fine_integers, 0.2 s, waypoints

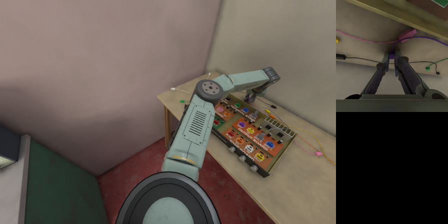R 829 -523 26, 42 -28 -86, 56 83 1, 12. Base. Camera 234 0 547, 67 0 -75, 0 -100 0
82886,-52259,2609,7681,25076,-2014,1208,0,0,0

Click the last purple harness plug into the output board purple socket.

82886,-52283,2943,7691,25090,-2043,3,5,-8,0
